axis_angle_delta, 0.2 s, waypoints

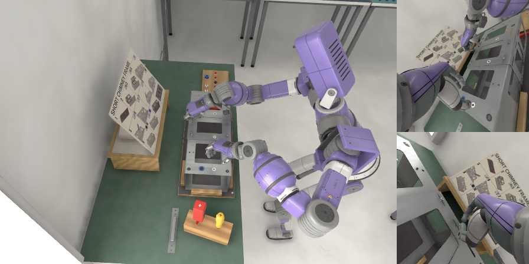R 637 -87 169, 24 -21 -95, 92 37 15, 0, tips 18 35 106, 19 54 108, 6 45 64, -10 42 58. L 512 158 220, 21 0 -98, -75 64 -16, 40, tips 15 -19 124, 21 -75 125, 4 -74 126, -13 -75 121. Base. Camera 594 815 1211, 1 -62 -78, -100 -4 3

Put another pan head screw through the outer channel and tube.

right position: 0.1 0.2 -0.3; rotation: 0.61 -0.65 0.46 0.3; thumb: 0.0 0.3 -0.1; index: 0.1 -0.4 -0.2; middle: 0.0 0.0 0.0; ring: 0.0 -0.1 0.0
left position: 0.0 -0.1 0.0; thumb: 0.0 -0.1 0.0; index: 0.0 0.0 0.0; middle: 0.0 -0.1 0.0; ring: 0.0 0.0 0.0
base: 0.0 0.0 0.0
